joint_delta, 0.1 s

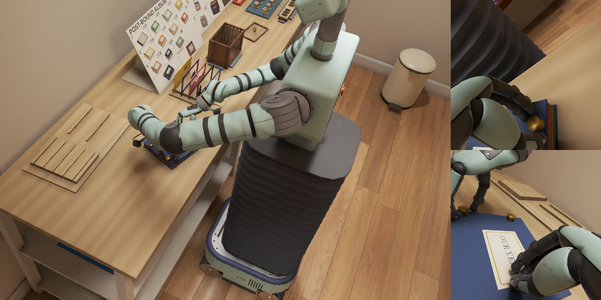R joints 25 17 -52 92 34 -49 51, 403 61 38, -5 40 -91, 88 45 15, 2, tips 12 32 104, 20 46 106, 6 47 105. L joints 62 40 -86 68 -98 99 19, 397 204 38, 0 0 -100, 95 30 0, 24, tips 12 -21 104, 21 -57 105, 5 -58 105. Torso joints 342. Base. Camera -69 1115 1322, 17 -62 -76, -91 -40 11

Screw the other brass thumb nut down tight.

R500498496484501508495503t500501500i500500500m500506504 L428556594551546398721501t500500500i500500500m500500500 B500500500
